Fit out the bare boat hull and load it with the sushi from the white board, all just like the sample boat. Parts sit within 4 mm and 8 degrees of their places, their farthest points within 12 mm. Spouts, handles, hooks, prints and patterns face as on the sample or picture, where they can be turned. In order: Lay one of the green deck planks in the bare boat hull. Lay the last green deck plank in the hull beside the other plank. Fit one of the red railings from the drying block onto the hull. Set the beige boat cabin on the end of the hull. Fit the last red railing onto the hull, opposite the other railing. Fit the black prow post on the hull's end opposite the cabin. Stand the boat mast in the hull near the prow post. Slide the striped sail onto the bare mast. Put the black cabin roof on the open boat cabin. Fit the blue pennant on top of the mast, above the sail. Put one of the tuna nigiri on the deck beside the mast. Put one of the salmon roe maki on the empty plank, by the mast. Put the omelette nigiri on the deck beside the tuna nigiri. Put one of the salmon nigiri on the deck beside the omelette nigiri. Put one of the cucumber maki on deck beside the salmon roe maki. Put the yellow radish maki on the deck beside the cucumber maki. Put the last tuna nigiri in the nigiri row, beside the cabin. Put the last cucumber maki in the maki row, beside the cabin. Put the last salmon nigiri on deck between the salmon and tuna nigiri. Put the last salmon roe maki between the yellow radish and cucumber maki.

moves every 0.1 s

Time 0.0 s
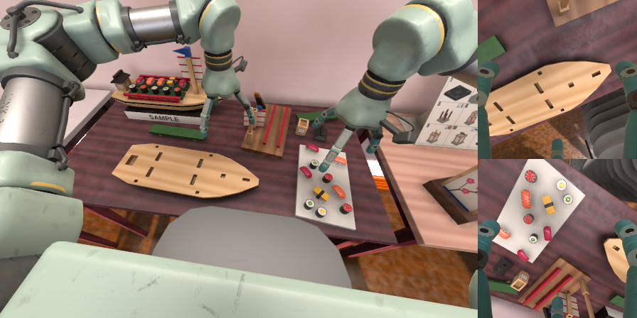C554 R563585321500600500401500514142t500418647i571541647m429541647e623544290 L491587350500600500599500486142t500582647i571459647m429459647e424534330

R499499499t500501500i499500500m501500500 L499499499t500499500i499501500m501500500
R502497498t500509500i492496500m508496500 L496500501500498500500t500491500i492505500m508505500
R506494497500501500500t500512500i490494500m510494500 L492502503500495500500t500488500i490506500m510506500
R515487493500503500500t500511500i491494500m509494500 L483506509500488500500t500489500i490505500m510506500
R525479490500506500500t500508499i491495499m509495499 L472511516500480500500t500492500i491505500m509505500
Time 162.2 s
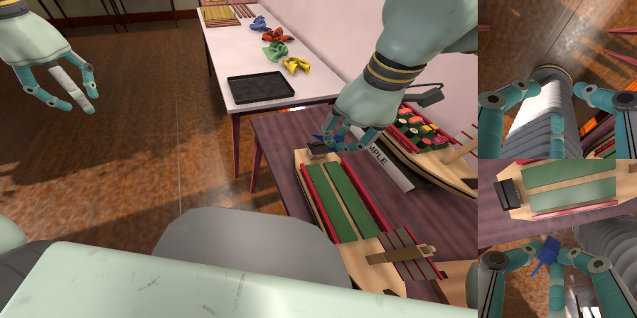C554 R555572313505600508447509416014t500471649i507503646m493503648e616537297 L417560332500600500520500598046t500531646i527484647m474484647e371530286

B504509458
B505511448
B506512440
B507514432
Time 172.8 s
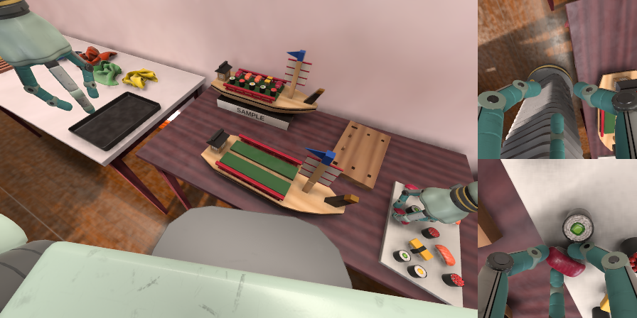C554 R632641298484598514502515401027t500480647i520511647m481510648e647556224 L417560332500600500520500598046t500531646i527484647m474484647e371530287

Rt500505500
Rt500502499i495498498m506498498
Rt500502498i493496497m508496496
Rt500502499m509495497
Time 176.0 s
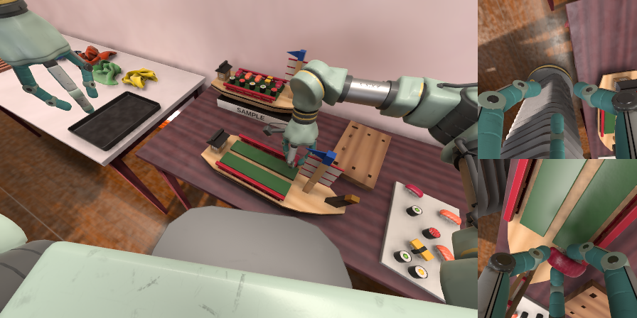C554 R545616330504598479554516583023t500482647i519511646m483509647e604552307 L417560331500600500520500598046t500531646i527484647m474484647e371530287

R500518498
R500509499500500500500
hold
hold
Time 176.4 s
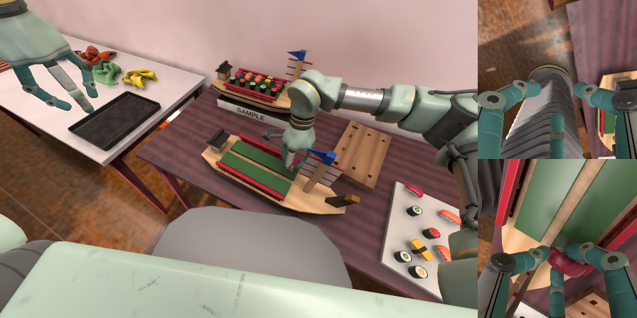C554 R545620330505598479554515583023t500482647i519511646m483509647e604555307 L417560332500600500520500598046t500531646i527484647m474484647e371530287

hold
hold
hold
R502499498
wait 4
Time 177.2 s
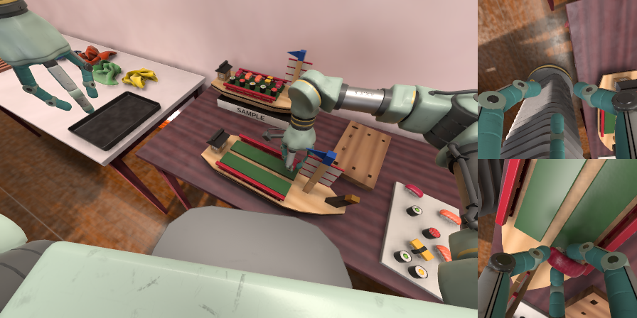C554 R545620329505598479554515583023t500482647i519511646m483509647e604555307 L417560332500600500520500598046t500531646i527484647m474484647e371530287

R501502499500499499500
R502506499i495499499m504498498
R502510499i496499499
R502513499m504498499
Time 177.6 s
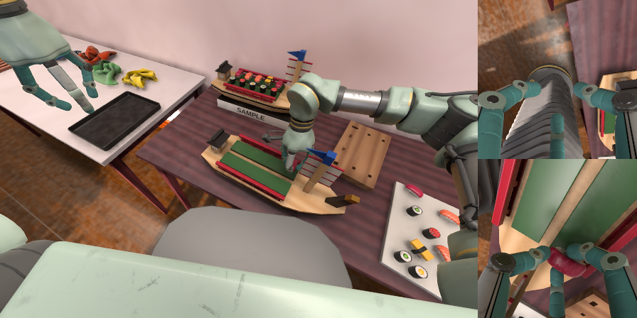C554 R546621329506598479553515583024t500482647i519511647m483509647e604556307 L417560332500600500520500598046t500531646i527484647m474484647e371530287

R502513499t500502499m504498499
R501512499
R501509499
R501506499
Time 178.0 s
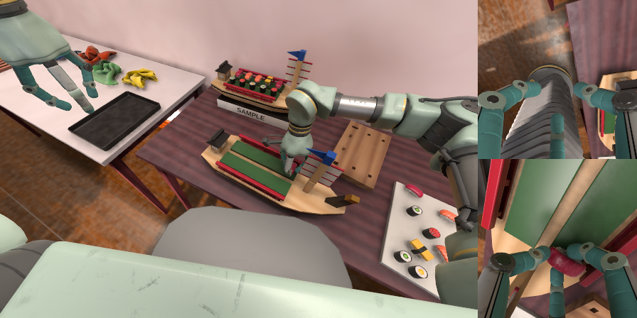C554 R546626329506598479553515583024t500482647i519511647m483509647e603559307 L417560332500600500520500598046t500531646i527484647m474484647e371530287

R501503499
hold
hold
Ri497499499
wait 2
R501499499t500501499i498499499m502499499
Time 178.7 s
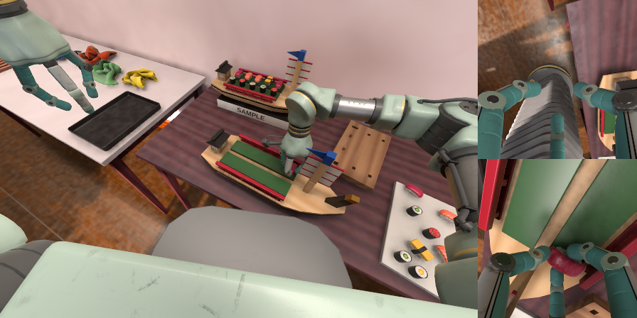C554 R546627330506598479553515583024t500482647i519511647m483509647e603559307 L417560332500600500520500598046t500531646i527484647m474484647e371530287

R501500499t500499500i499500500m500499500
R501499499t500498500i501501500m499501500
R501497499t500497500i503502500m498502500
R501492499t500496500i504502500m497503500
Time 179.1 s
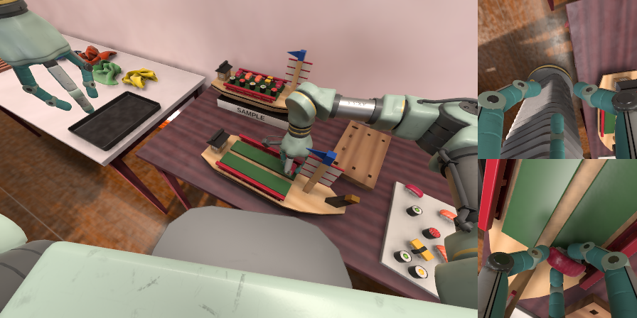C554 R546627330506598479553515583026t500481647i520511647m481510648e603559307 L417560332500600500520500598046t500531646i527484647m474484647e371530287

R501485499t500494500i505503500m494504499
R500471499t500495500i503502500m496503499
R499457499i500500499
R495440502i499499500e493465504
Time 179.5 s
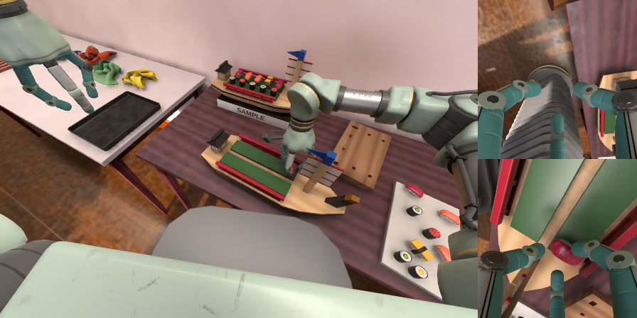C554 R546619330506598479553515583038t500474647i524514647m477513647e604554307 L417560332500600500520500598046t500531646i527484647m474484647e371530287

R491430504
R492424505501502500500
R499425504501506500500
R516436501501515499500
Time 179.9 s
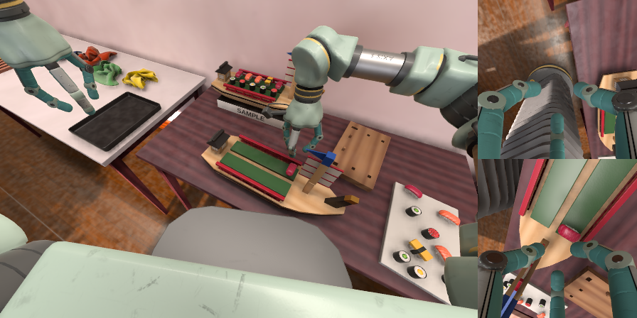C554 R544597332505598480555514582038t500474647i523513647m477514647e601540307 L417561332500600500520500598046t500531646i527484647m474484647e371530287

R534451498502525499500
R554474495503536499500
R569492493504544498500e554512461
R577509491504549498500e558522454
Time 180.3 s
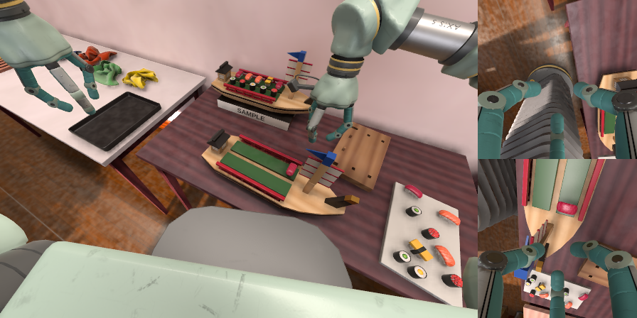C554 R558585331500598482580511559038t500474647i523513647m477514647e613535298 L417561332500600500520500598046t500531646i527484647m474484647e372530287

R579518488504552497500e556528450
R578522486503553496500
R575522483503554495500
R572523481502555494500
